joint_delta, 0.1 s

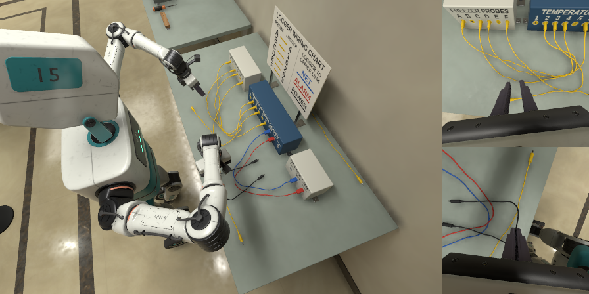R joints 117 32 -117 117 -74 79 157, 367 -161 90, -5 -15 -99, -98 -16 8, 3. L joints 122 66 -116 125 -96 79 70, 448 300 143, 33 8 -94, 21 -98 -1, 24. Torso joints 357. Base. Camera 334 -481 973, 11 46 -88, 94 -34 -7

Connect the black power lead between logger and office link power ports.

R468489467520473460521497 L500500500499500500500500 B500500500
